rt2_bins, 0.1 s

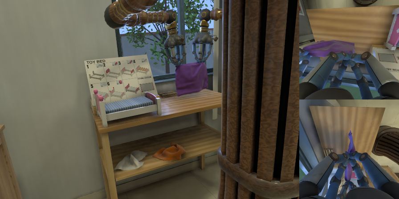R 715 -318 1014, 0 13 -99, -71 70 9, 3, tips 0 -10 179, 11 0 180, 0 13 180, -13 0 180. L 716 -139 1015, -1 -14 -99, -70 71 -10, 0, tips 0 11 178, 10 2 176, 2 -8 179, -9 -1 179. Base. Camera -445 514 1144, 90 -34 -26, -37 -92 -8

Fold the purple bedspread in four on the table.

0 128 127 131 129 128 126 255 128 128 128 128 128 128 128 128 128 128 128 128 129 128 130 129 128 127 255 128 128 128 128 128 128 128 128 128 128 128 128 128 128 128
